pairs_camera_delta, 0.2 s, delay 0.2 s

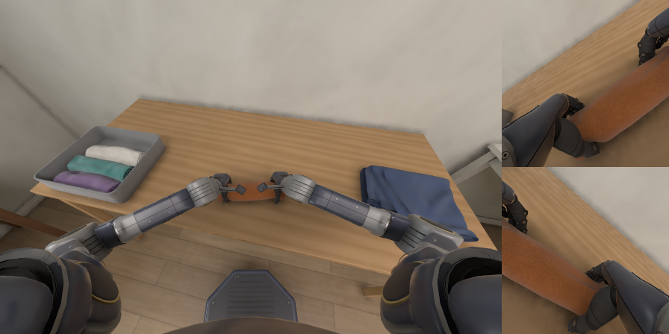R 99 98 695, -9 61 79, -6 -79 61, 84, tips 15 -3 124, 21 95 127, 4 98 126, -13 98 121, -28 98 105. L -97 105 689, 9 61 79, -3 79 -61, 66, tips 15 -11 127, 21 -90 127, 4 -96 125, -12 -95 122, -28 -96 107. Base. Head 0 52. Camera 1424, 0 -62 -79

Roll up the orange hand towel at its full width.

R: grip=-2 thumb thumb_x=+0 thumb_y=+3 thumb_z=+0 index index_x=+0 index_y=+5 index_z=-1 middle middle_x=+0 middle_y=-2 middle_z=+0 ring ring_x=+0 ring_y=-3 ring_z=+0 little little_x=+0 little_y=+2 little_z=-1 | L: position x=+0 y=+0 z=+0 grip=+3 thumb thumb_x=+0 thumb_y=+4 thumb_z=-1 index index_x=+0 index_y=+0 index_z=-1 middle middle_x=+0 middle_y=+2 middle_z=+0 ring ring_x=+0 ring_y=+4 ring_z=+0 little little_x=+0 little_y=+5 little_z=+2 | base forward=+0 left=+0 turn_left=+0.0 | head pan=+0.1 tilt=+0.0
